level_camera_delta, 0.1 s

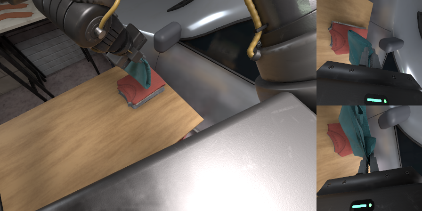R -62 345 390, 28 82 50, 66 -54 52, 7. L -150 346 496, 40 84 36, 65 -54 53, 7. Base. Head -25 60. Camera 634, 0 87 50, 100 0 0

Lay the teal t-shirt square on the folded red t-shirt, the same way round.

R519505521505500494498 L519505521506500494498 B500500500
